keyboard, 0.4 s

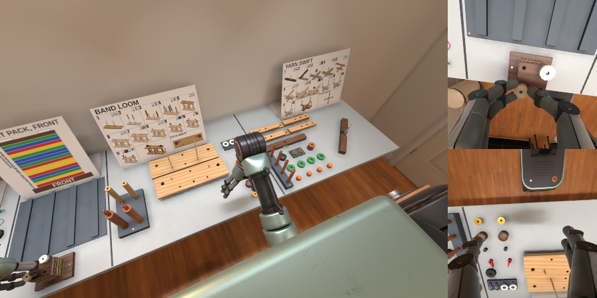R 71 652 324, 0 100 0, -92 0 -38, 126, tips 0 -75 146, 12 74 147, -12 74 147. L -581 686 46, 0 100 0, 89 0 46, 13, tips 0 16 145, 12 -14 146, -12 -15 146. Base. Camera 787, 0 80 60, 100 0 0

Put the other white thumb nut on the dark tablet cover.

L> s1 e47 x13
